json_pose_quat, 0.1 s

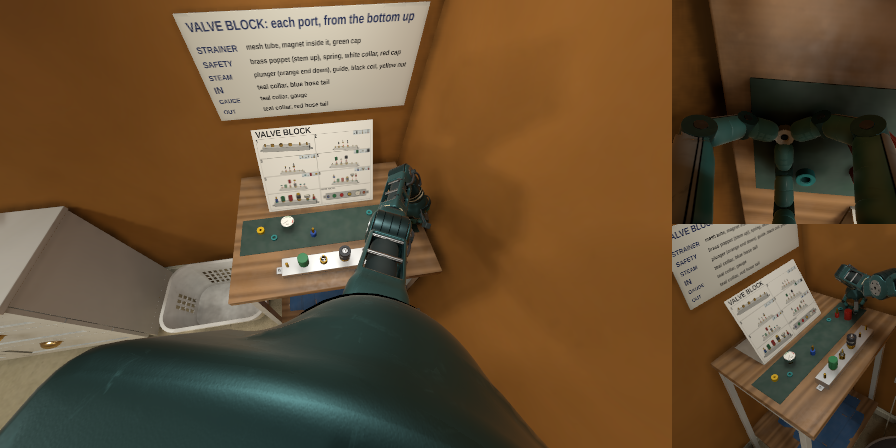R 641 -74 1, 4 -2 -100, -4 100 -3, 13, tips 0 -15 135, 14 8 135, -12 7 135. Base. Head 20 57. Camera 96 24 725, 51 18 -84, 34 -94 0
{"arm": {"position": [0.641, -0.074, 0.001], "rotation": [0.022, -0.021, 0.999, -0.012], "gripper": 0.013, "thumb": [0.000, -0.015, 0.135], "index": [0.014, 0.008, 0.135], "middle": [-0.012, 0.007, 0.135]}, "base": [0.000, 0.000, 0.000], "head": [0.343, 0.995]}

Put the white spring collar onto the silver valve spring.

{"arm": {"position": [0.641, -0.074, 0.002], "gripper": 0.000, "thumb": [0.000, -0.014, 0.134], "index": [0.011, 0.006, 0.134], "middle": [-0.008, 0.005, 0.133]}}
